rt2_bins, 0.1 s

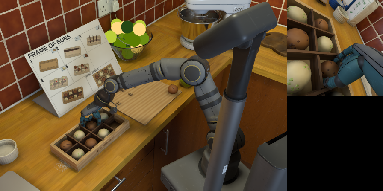R 459 341 36, 0 0 -100, 40 92 0, 30, tips 13 10 105, 12 69 106, 5 36 62. Base. Camera -422 614 927, 67 -39 -63, -51 -86 0

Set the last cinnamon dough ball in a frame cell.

0 128 128 128 128 128 128 161 128 128 128 128 128 128 128 128 128 128 128 128
